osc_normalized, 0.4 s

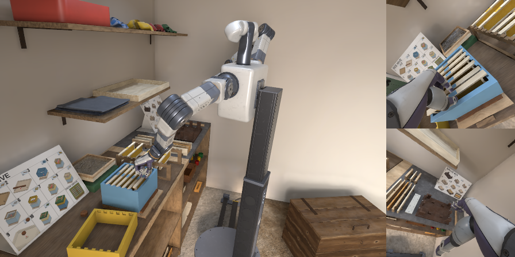R 412 -470 462, 0 0 -100, 100 0 0, 96, tips 15 -12 123, 21 106 124, 4 106 125, -13 107 122, -28 104 102. L 350 436 173, -1 8 -100, -97 -26 -1, 2, tips 16 -34 125, 16 -59 126, 7 -44 65, -10 -42 58, -22 -41 52. Base. Camera -354 1207 835, 46 -81 -36, -86 -51 5

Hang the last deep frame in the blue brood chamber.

[0.000, 0.000, 0.000, 0.000, 0.000, 0.000, -1.00, 0.000, 0.000, 0.000, 0.000, 0.000, 0.000, 0.000, 0.000, 0.000, 0.000, 0.000, 0.000, 0.000, 0.000, 0.000, -0.001, -0.002, 0.012, -0.024, -0.009, -0.001, 1.00, 0.000, 0.000, 0.000, 0.000, 0.000, 0.000, 0.000, 0.000, 0.000, 0.000, 0.000, 0.000, 0.000, 0.000, 0.000, 0.000, 0.000, 0.000]
